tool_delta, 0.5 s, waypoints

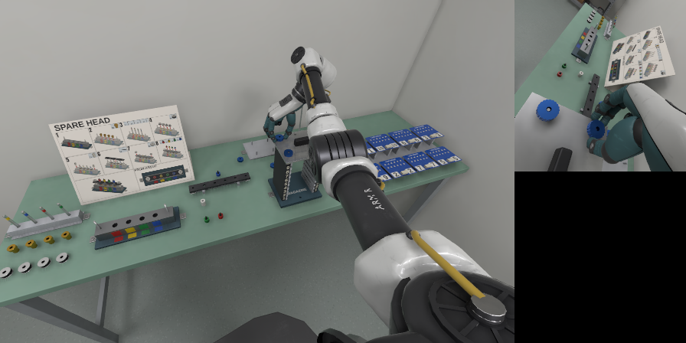R 74 468 620, 0 100 0, -99 0 -16, 23, tips 14 27 125, 24 65 126, 6 65 126, -10 40 66, -22 39 59. Base. Head -28 45. Camera 713, 0 71 70, 100 0 0

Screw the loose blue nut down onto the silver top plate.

R500499500500500535483t501512497i499491497m500495497r500500497l501500497 B500500500
